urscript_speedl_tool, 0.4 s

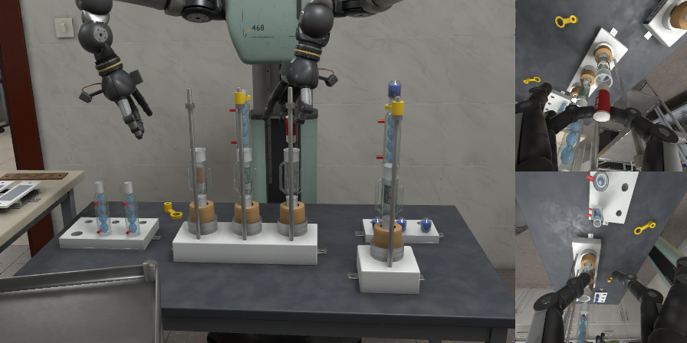R -294 310 1323, 33 94 4, -10 -1 100, 31, tips 0 -25 145, 23 102 129, 0 24 147, -23 103 129. L 65 289 1258, -27 96 -12, 41 0 -91, 17, tips 0 19 128, 23 -78 145, 0 -15 130, -23 -77 145. Base. Camera 611, -1 31 95, 100 3 0

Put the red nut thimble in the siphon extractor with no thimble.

speedl(in_tool([0.229, 0.026, 0.045, -0.13, -0.03, -0.42]), a=5) # right
rq_move(192) # right
set_thumb([0.000, 0.000, 0.000]) # right
set_index([0.000, 0.000, 0.000]) # right
set_middle([0.000, 0.000, 0.000]) # right
set_ring([0.000, 0.000, 0.000]) # right
speedl(in_tool([0.002, 0.000, 0.002, 0.00, 0.00, 0.00]), a=5) # left
rq_move(252) # left
set_thumb([0.000, 0.000, 0.000]) # left
set_index([0.000, 0.000, 0.000]) # left
set_middle([0.000, 0.000, 0.000]) # left
set_ring([0.000, 0.000, 0.000]) # left
set_base([0.000, 0.000, 0.000])
